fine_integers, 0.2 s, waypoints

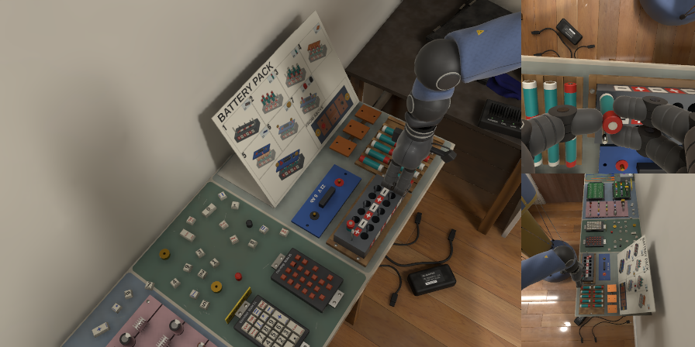R 692 -154 91, -3 6 -100, -50 86 6, 7, tips 0 -16 158, 15 14 160, -15 13 160. Base. Camera 227 318 1092, 53 -15 -83, -40 -91 -9
69215,-15403,9068,8083,-30240,-991,727,0,-1624,15775,1517,1377,15972,-1517,1328,15980,0,0,0

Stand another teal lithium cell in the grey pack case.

69230,-15393,9126,8081,-30235,-993,0,0,-1179,15581,1517,877,15772,-1517,828,15780,-2,0,3
